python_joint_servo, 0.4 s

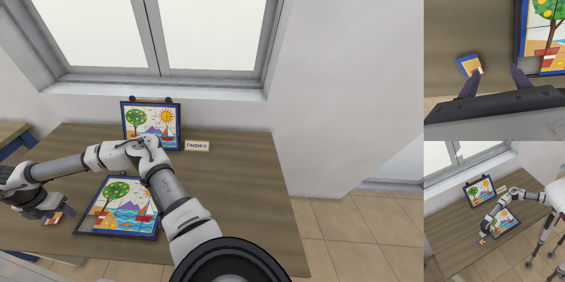R joints -42 86 -93 79 -94 86 104, 322 592 50, 0 0 -100, 31 -95 0, 66. Torso joints 645. Base. Camera 248 21 639, 68 18 -71, 26 -97 0
arm.servo_j([-0.738, 1.497, -1.620, 1.386, -1.635, 1.505, 1.814])
arm.gripper.move(0.066)
torso.move(0.645)
base.move(0.000, 0.000, 0.000)

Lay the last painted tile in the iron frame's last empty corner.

arm.servo_j([-0.921, 1.487, -1.615, 1.068, -1.627, 1.487, 1.630])
